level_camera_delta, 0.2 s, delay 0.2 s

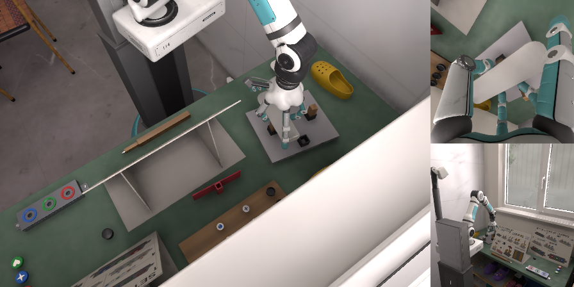R 148 741 469, -1 100 1, 93 1 37, 65, tips 0 -39 147, 104 -34 137, 24 33 147, -24 33 146, -104 -33 137. Camera 867, -4 89 45, 100 5 0

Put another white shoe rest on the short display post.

R500500500500500500513t500493500i506498495m504505500r497505500l494498495
